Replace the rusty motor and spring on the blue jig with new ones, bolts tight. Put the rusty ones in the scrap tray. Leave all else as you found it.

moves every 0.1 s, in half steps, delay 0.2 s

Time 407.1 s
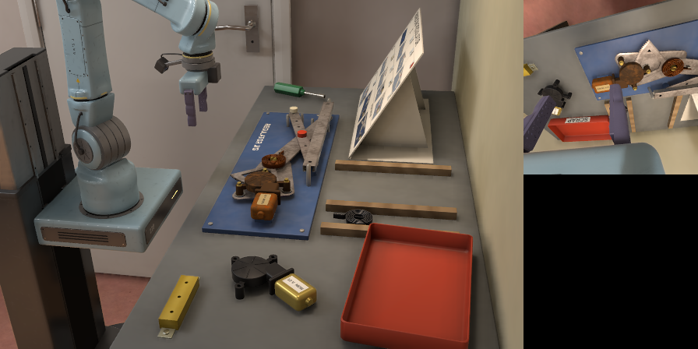C528 R467631573500600500519500598072e398562614

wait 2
R500500503 B500499500
hold
R501500506 B500498500
R502500507 B500497500
R502500507 B500496500
R501500508 B500495500
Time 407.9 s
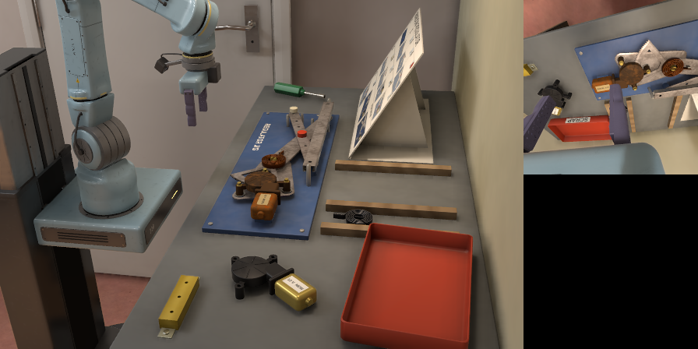C528 R467631573500600500519500598072e398562613

R501500511 B500494500
R503500512 B500494500
R505500514 B500493500
R503500515 B500492500
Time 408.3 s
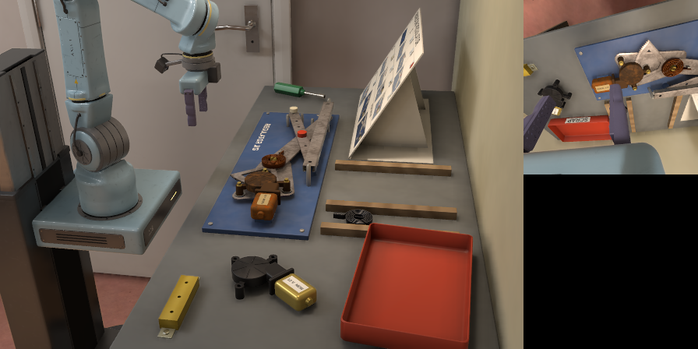C528 R467631573500600500519500598072e397562612

R503500515 B500492500
R504500518 B500491500
R504500521 B500490500
R502500520 B500490500
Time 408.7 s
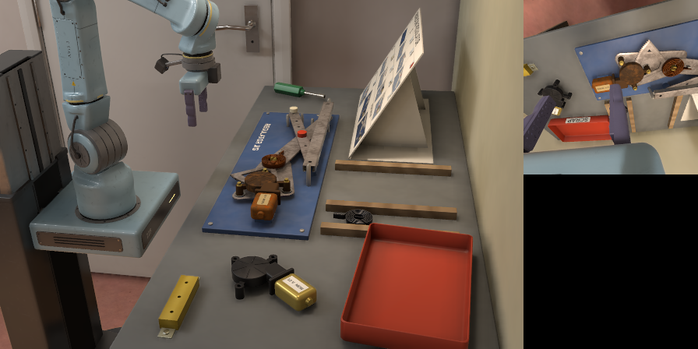C528 R467631573500600500519500598072e395562608

R504500521 B500489500
R504500524 B500489500
R506500522 B500488500
R506500525 B500487500
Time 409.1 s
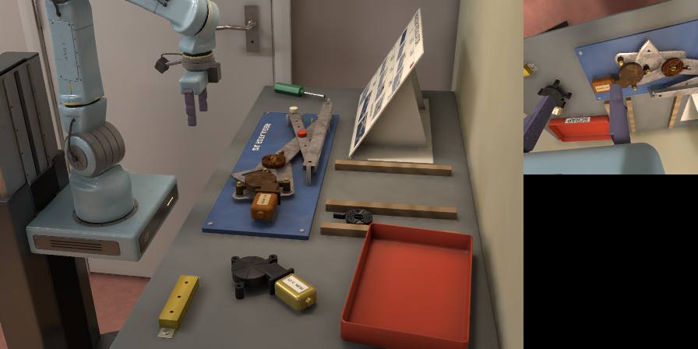C528 R467631573500600500519500598072e394562605

R506500525 B500487500
R505500526 B500487500
R505500529 B500486500
R505500529 B500485500
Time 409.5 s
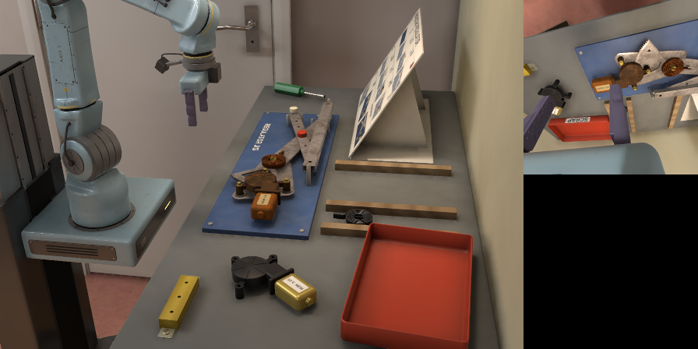C528 R467631573500600500519500598072e391562600

R506500528 B500485500
R507500531 B500485500
R507500531 B500484500
R507500531 B500484500
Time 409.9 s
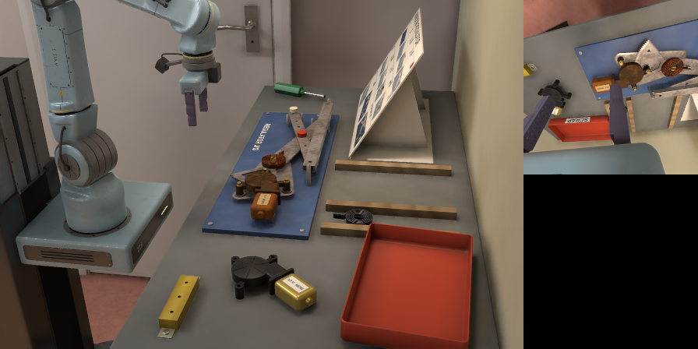C528 R467631573499600500519500598072e390562594

R507500531 B500484500
R505500532 B500484500
R507500533 B500483500
R507500533 B500483500
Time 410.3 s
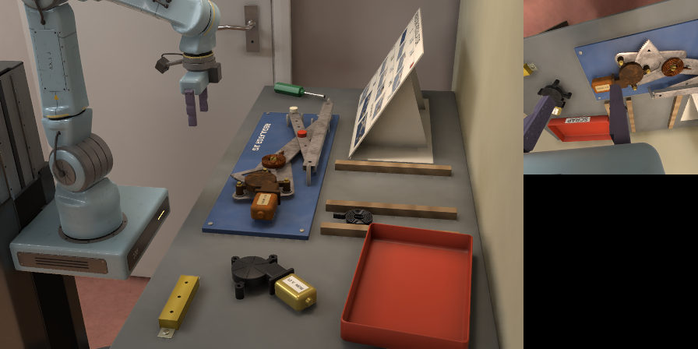C528 R467631573499600500519500598072e389562589

R507500533 B500483500
R506500535 B500483500
R507500533 B500482500
R507500533 B500482500
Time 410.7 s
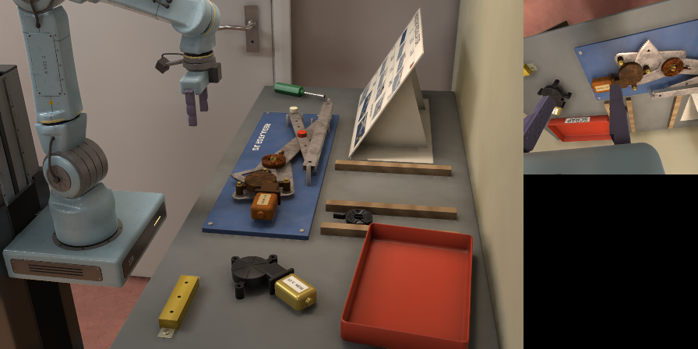C528 R467631573499600500519500598072e387562582

R507500533 B499483500
R507500533 B499483500
R507500536 B501483500
R510500533 B501483500
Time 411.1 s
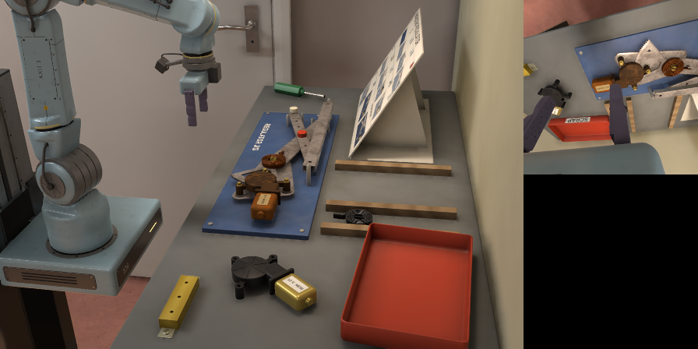C528 R466631573499600500519500598072e387562574

R507500533 B499483500
R504500534 B499483500
R507500531 B500483500
R508500532 B500484500
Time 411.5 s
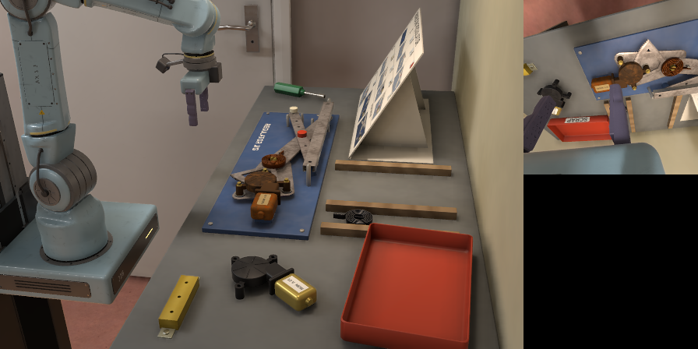C528 R466630573500600500519500598072e387562565

R505500532 B500484500
R507500531 B500484500
R507500531 B500484500
R505500529 B500485500
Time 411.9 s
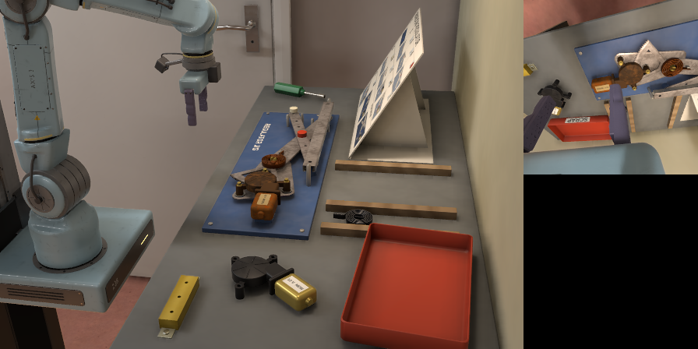C528 R467631573499600500519500598072e388562557

R508500529 B500485500
R506500528 B500486500
R503500528 B500486500
R505500526 B500487500
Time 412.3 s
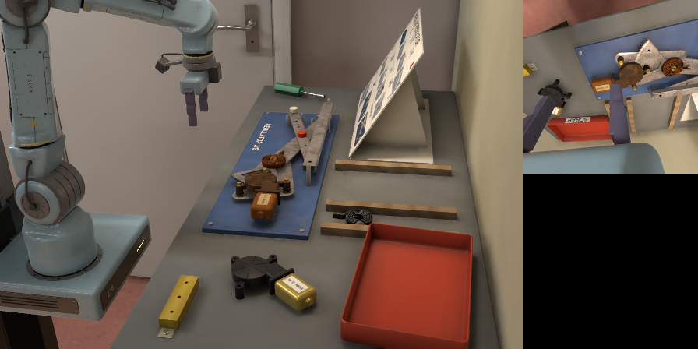C528 R467631573499600500519500598072e390562552

R506500525 B500487500
R506500525 B500488500
R506500522 B500488500
R504500521 B500489500
